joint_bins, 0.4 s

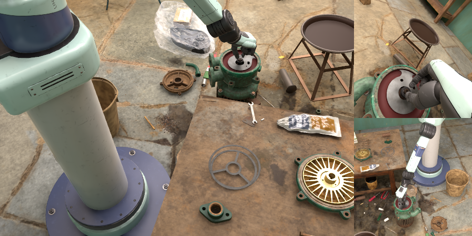R joints -20 110 -28 45 -14 -9 65, 682 74 332, 4 10 -99, 98 -19 2, 3, tips 15 34 124, 16 59 125, 6 44 74, -10 40 66, -21 39 59. Camera -54 -648 1187, 32 55 -77, 82 -57 -6

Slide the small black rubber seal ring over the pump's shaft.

129 130 128 126 128 129 128 8 128 128 128 128 128 128 128 128 128 128 128 128 128 128 128
